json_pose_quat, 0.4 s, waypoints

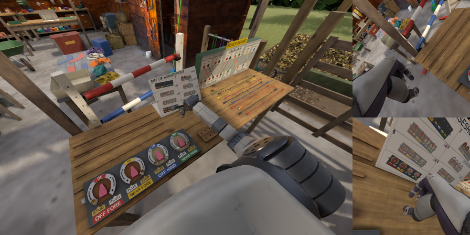R 588 -408 940, 0 0 -100, 96 -30 0, 13, tips 15 27 124, 15 66 125, 6 44 74, -10 40 66, -22 39 59. L 530 399 1198, 0 0 -100, -94 35 0, 10, tips 15 -29 125, 15 -65 125, 7 -43 74, -10 -40 66, -21 -39 59. Base. Camera 115 -44 1573, 55 -37 -75, -55 -83 0
{"right": {"position": [0.588, -0.408, 0.940], "rotation": [0.002, -0.805, -0.593, -0.001], "gripper": 0.013, "thumb": [0.015, 0.027, 0.124], "index": [0.015, 0.066, 0.125], "middle": [0.006, 0.044, 0.074], "ring": [-0.010, 0.040, 0.066], "little": [-0.022, 0.039, 0.059]}, "left": {"position": [0.530, 0.399, 1.198], "rotation": [0.000, 0.571, -0.821, 0.000], "gripper": 0.010, "thumb": [0.015, -0.029, 0.125], "index": [0.015, -0.065, 0.125], "middle": [0.007, -0.043, 0.074], "ring": [-0.010, -0.040, 0.066], "little": [-0.021, -0.039, 0.059]}, "base": [0.000, 0.000, 0.000]}

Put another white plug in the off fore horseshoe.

{"right": {"position": [0.654, -0.463, 0.913], "rotation": [-0.003, -0.918, -0.397, 0.001], "gripper": 0.014, "index": [0.015, 0.067, 0.125], "ring": [-0.010, 0.040, 0.065], "little": [-0.021, 0.039, 0.059]}, "left": {"position": [0.530, 0.399, 1.197], "rotation": [0.001, 0.570, -0.822, 0.001], "thumb": [0.016, -0.028, 0.125], "index": [0.015, -0.064, 0.125], "middle": [0.007, -0.043, 0.075], "little": [-0.021, -0.038, 0.059]}}
